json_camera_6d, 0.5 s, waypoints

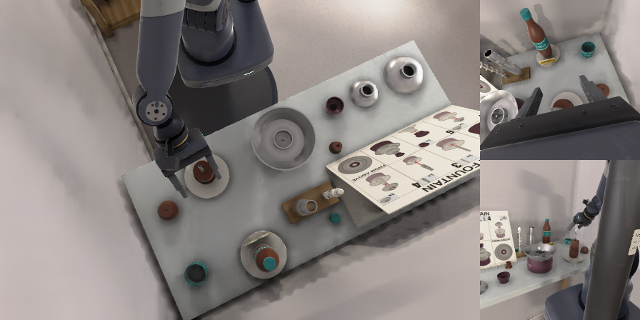R -91 52 818, 33 71 62, -87 48 -8, 76. Camera 1871, 0 -15 -99
{"arm": {"position": [-0.091, 0.052, 0.818], "rotation": [0.358, 0.508, -0.783, -0.872, 0.482, -0.085], "gripper": 0.076}}

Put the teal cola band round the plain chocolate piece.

{"arm": {"position": [-0.094, 0.164, 0.813], "rotation": [0.352, 0.488, -0.799, -0.867, 0.492, -0.081], "gripper": 0.076}}
